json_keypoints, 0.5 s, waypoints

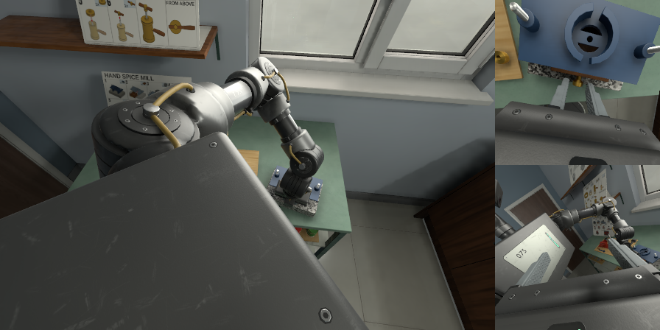R 362 -102 602, -37 93 -7, 88 32 -36, 110. L 418 309 80, 20 14 -97, 59 -80 0, 32. Head 60 54. Camera 88 63 823, 30 51 -81, 86 -51 0
{"right": {"points": [406.9, -213.3, 610.2, 305.5, -123.2, 625.1, 419.3, -81.2, 578.4]}, "left": {"points": [393.9, 291.8, 196.4, 433.8, 288.0, 80.3, 402.7, 330.1, 80.1]}, "head": [1.039, 0.942]}

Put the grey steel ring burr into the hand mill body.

{"right": {"points": [406.3, -213.6, 610.2, 305.1, -123.2, 625.2, 419.1, -81.5, 578.5]}, "left": {"points": [328.4, 330.9, 249.3, 378.3, 327.2, 136.5, 340.5, 370.2, 133.0]}}
